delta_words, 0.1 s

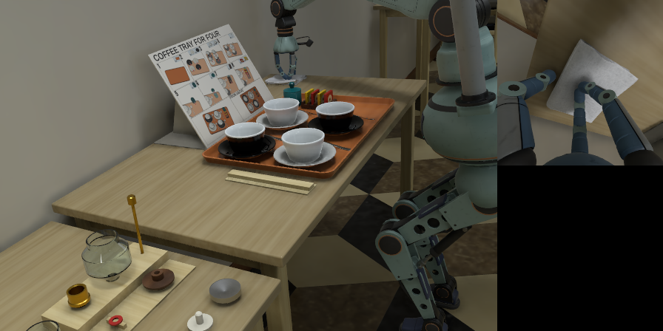R 93 524 1946, -2 100 -5, -50 -5 -87, 25, tips 0 -50 147, 5 2 149, -6 2 149. Base. Camera 1305, -4 41 91, 99 11 0

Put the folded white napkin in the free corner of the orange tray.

R down 3 tipaway 0 close 17t500505500i495498498m505498498 B500500500
